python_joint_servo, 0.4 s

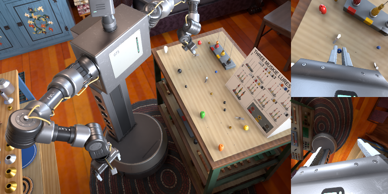R joints -41 122 21 131 -56 3 149, 366 -430 241, 0 0 -100, 0 -100 0, 110. L joints 60 90 -115 138 -61 -61 28, 175 543 93, 12 41 -90, 96 -29 0, 15. Torso joints 807. Base. Camera 857 -604 1355, -44 41 -80, 76 64 -9
right.servo_j([-0.712, 2.137, 0.364, 2.287, -0.982, 0.055, 2.604])
right.gripper.move(0.110)
left.servo_j([1.043, 1.564, -2.001, 2.412, -1.072, -1.071, 0.488])
left.gripper.move(0.015)
torso.move(0.807)
base.move(0.000, 0.000, 0.000)

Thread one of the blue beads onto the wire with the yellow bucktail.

right.servo_j([-0.711, 2.136, 0.364, 2.288, -0.982, 0.055, 2.605])
left.servo_j([1.199, 1.800, -1.775, 2.345, -1.048, -0.764, -0.089])
left.gripper.move(0.012)
